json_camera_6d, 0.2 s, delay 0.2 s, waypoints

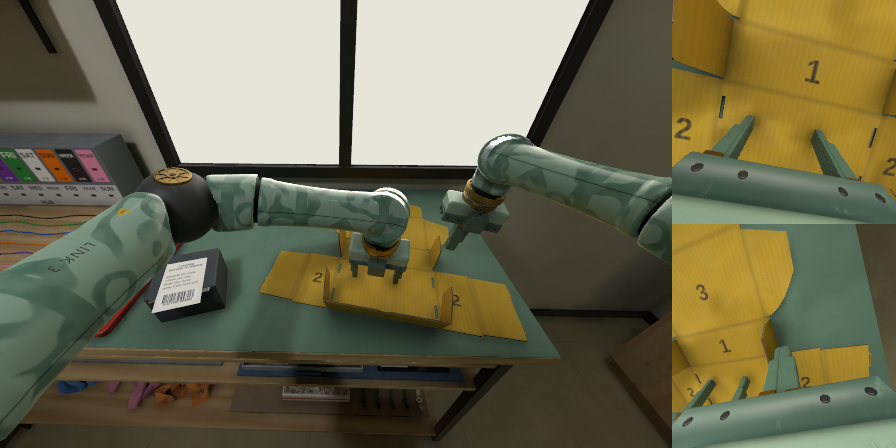R 260 44 569, -12 72 68, 97 24 -8, 0. L 89 114 569, 5 62 78, 98 13 -17, 80. Base. Head 14 38. Camera 457, 0 -79 -62
{"right": {"position": [0.260, 0.044, 0.569], "rotation": [0.216, -0.650, 0.729, 0.969, 0.235, -0.077], "gripper": 0.000}, "left": {"position": [0.089, 0.114, 0.569], "rotation": [0.207, -0.774, 0.599, 0.977, 0.131, -0.169], "gripper": 0.080}, "base": [0.000, 0.000, 0.000], "head": [0.245, 0.664]}

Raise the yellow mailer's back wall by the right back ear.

{"right": {"position": [0.251, 0.018, 0.567], "rotation": [0.211, -0.708, 0.674, 0.977, 0.161, -0.137], "gripper": 0.036}, "left": {"position": [0.088, 0.122, 0.576], "rotation": [0.209, -0.769, 0.604, 0.976, 0.130, -0.173], "gripper": 0.080}, "base": [0.000, 0.000, 0.000], "head": [0.237, 0.665]}
